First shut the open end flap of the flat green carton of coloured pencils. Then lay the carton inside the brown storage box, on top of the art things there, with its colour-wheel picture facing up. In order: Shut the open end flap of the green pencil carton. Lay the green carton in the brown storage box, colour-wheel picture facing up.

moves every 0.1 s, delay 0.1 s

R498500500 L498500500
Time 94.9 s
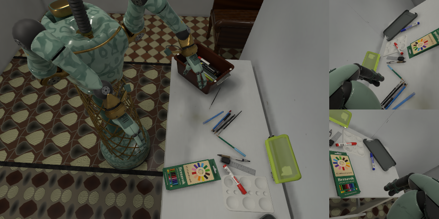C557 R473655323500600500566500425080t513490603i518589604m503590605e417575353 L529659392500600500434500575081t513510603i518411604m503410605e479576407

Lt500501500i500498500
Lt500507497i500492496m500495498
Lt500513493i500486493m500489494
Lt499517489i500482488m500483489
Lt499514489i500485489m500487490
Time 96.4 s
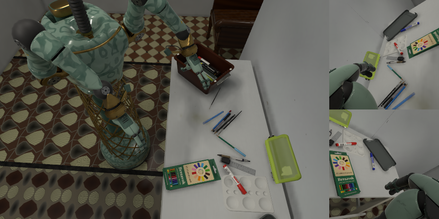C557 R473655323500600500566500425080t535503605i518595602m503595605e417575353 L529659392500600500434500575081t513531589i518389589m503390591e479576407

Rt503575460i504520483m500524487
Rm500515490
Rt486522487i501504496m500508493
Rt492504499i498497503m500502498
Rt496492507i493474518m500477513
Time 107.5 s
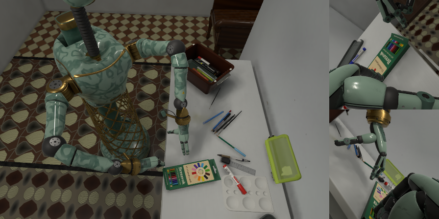C557 R494706314542590509589457518000t518537568i515538604m505536563e407653315 L520709341509600500483501599081t569516583i518409603m504408605e509627403

L503501474493499498500t512499485
L503501469492498498500t511497486
L503501467491498498500t509496488
L504501467491498498500t507496490
L504501467491498497500t507496489
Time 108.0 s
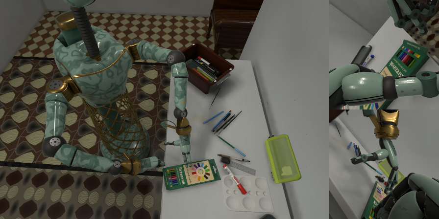C557 R494706314542591509589457518000t518537568i515538604m505536563e407653315 L522709325512599488481514597081t588513563i518409603m504408605e509636398

L504502468492498497500t506496490
L504502472492498498500t506496490
L502501480494499499500t506494489e475519478
L500500488496499499500t505495487e477513483
L497497494497500499500t504496484
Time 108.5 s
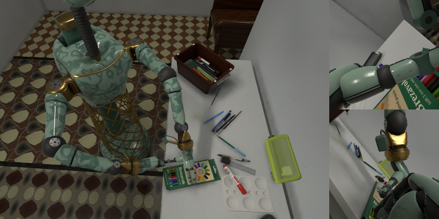C557 R494706314542590509589457518000t518537568i515538604m505536563e407653315 L525711308516596477478526594081t598503549i518409603m504408605e499647386

Lt503496483
L499499505
hold
Lt502497493
L497499506
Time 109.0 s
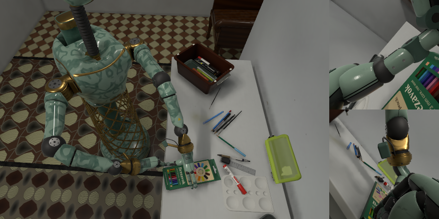C557 R494706314542590508589457518000t518537568i515538604m505536563e407653315 L525710305517595474479529593079t601500535i518409603m504408605e495649383

R496501502 L496503506499498501500e505504502
R492501502e501502500 L495509506499496502500e508510505
R486501501e492500499 L494515506500494503500
R482500500e487500498 L494519506499493503500e501522503
R484499499e489501499 L494517506499494503500e501521503
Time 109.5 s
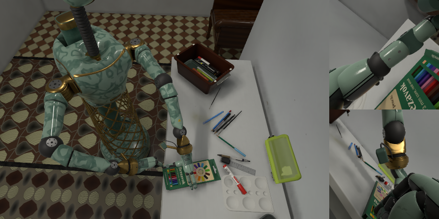C557 R491706314542590509589457518000t518537568i515538604m505536563e404653314 L525714305516595474473530592074t603494530i518409603m504408605e497653384

R490499500 L497513508500495502500e499514502
R495500501 L497509512
L497503515
L495499520
L493498525
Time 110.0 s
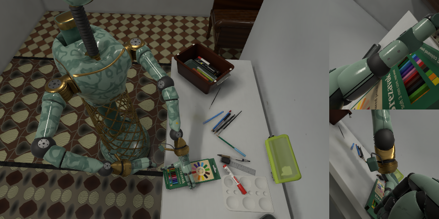C557 R486706313542590509589457518000t518537568i515538604m505536563e399652314 L523721308515596475466529589074t603495529i518409603m504408605e500658387

L493498526
L493499525500501500500
L495501520
L496500514
L497497507502500501500
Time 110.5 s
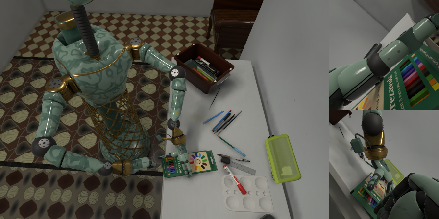C557 R486706313542590509589457518000t518537568i515538604m505536563e399652314 L521720319516595474466530589075t603495529i518409603m504408605e512655398

L499493502504500501500
L499488499506501501500
L498483499508503502500e486471484
L497484501509505502500
L495487503509506501500
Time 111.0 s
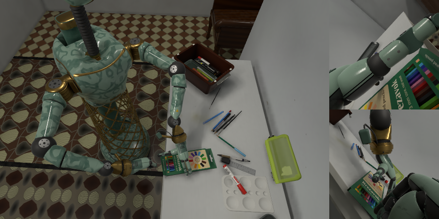C557 R486706313542590509589457518000t518537568i515538604m505536563e399652314 L520715320513598482468521592075t603496529i518409603m504408605e510646396

L497488503508506501500e479480484
L497489502507505501500e488491491
L494491502506505501500e501502501
L493494504506506502500e510510506
L495494504505505502500
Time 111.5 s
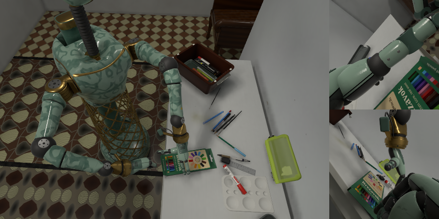C557 R486706313542590509589457518000t518537568i515538604m505536563e399652314 L518708320510599496478507597075t603496529i518409603m504408605e502636391

L496496504504503501500
hold
hold
hold
L499500503
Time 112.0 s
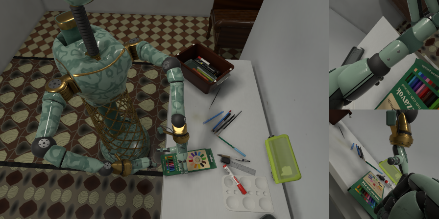C557 R486706313542590509589457518000t518537568i515538604m505536563e399652314 L517707320508600501483500599075t603496529i518409603m504408605e505638392

hold
hold
L499499503
hold
L499499503
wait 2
L499500503t498504508i500499499m500500499
Lt487514532i500491494m500494495
Lt470522547i500482488m500485490
Lt449526548i500483488m500482487
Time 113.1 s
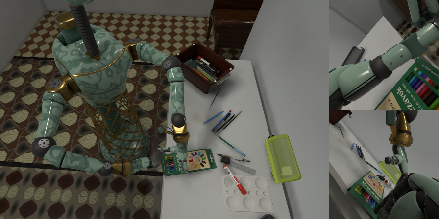C557 R486706313542590509589457518000t518537568i515538604m505536563e399652314 L517707321508600501483500598081t601501539i518409603m504407604e505637393

Lt431522533i500488490
Lt440513516i500494494
Lt459505504i500496496
Li500498498
Lt493500498
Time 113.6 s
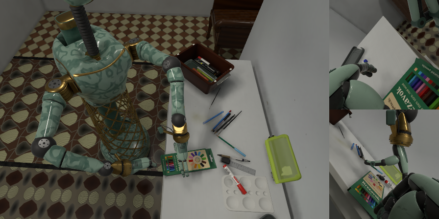C557 R486706313542590509589457518000t518537568i515538604m505536563e399652314 L517707321508600501483500598081t521531591i518390591m504389591e505637393

Lt497499500i500504503m500503502
R502501503 L499502503500501500500t498492507i500506505m500511509
R506502504499499500500 L499506503500502500500t499490508m500510508
R512503506499498500500 L500511503499503500500t500497503i500506504m500505504
R518505507500498500500 L500515503499503500500t500500499i500505504m500503502
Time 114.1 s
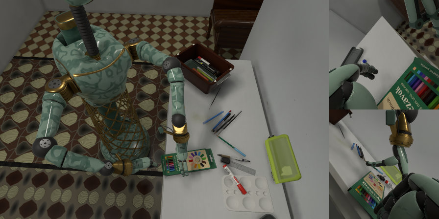C557 R487706314542591509588457519000t518537568i515538604m505536563e401653314 L517708321508600501484500599081t513525595i518395594m504397597e505639393

R519507508500498500500 L499517503t500501499i500504503
R517509507499498500500 L498516503500501500500t500502498i500501500m500501500
R511507505499498500500 L498512502t500497502i500504502m500503501
R505504503 L498508503i500501500m499500500
R502502502 L498503503
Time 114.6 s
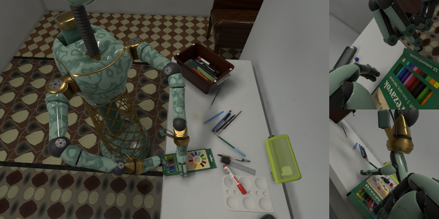C557 R496711317541591510588458523000t518537568i515538604m505536563e410657316 L518716321508600500487501599081t513525594i518400597m504400599e506645392

Lt500498502m500499500
Lt500497502i500503502m500502501
Lt500502499i500499500m501500500
Lt500500499
Lt500501500m500499499
Lt500499501
